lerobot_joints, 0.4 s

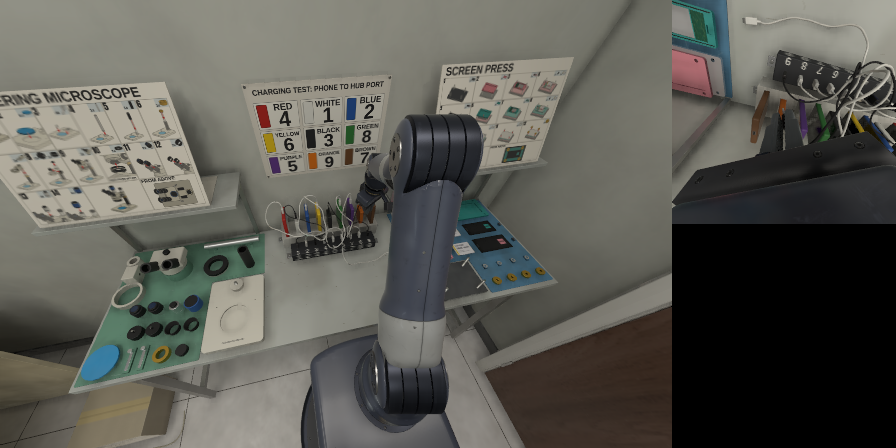R joints 12 37 84 3 46 -44, 570 -101 188, 24 -2 -97, -50 86 -14, 7. Torso joints 538. Base. Head -12 48. Camera 18 137 762, 65 -14 -74, -21 -98 0
{"j1.pos": 12.1, "j2.pos": 36.7, "j3.pos": 84.2, "j4.pos": 2.5, "j5.pos": 45.5, "j6.pos": -44.4, "grip.pos": 6, "t1.pos": 538.2, "forward.pos": 0.0, "left.pos": 0.0, "turn_left.pos": 0.0, "pan.pos": -12.0, "tilt.pos": 48.1}

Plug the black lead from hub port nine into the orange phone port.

{"j1.pos": 16.0, "j2.pos": 42.9, "j3.pos": 78.5, "j4.pos": 22.0, "j5.pos": 40.6, "j6.pos": -50.7, "grip.pos": 0, "t1.pos": 538.2, "forward.pos": 0.1, "left.pos": -0.1, "turn_left.pos": 0.0, "pan.pos": -12.1, "tilt.pos": 48.1}
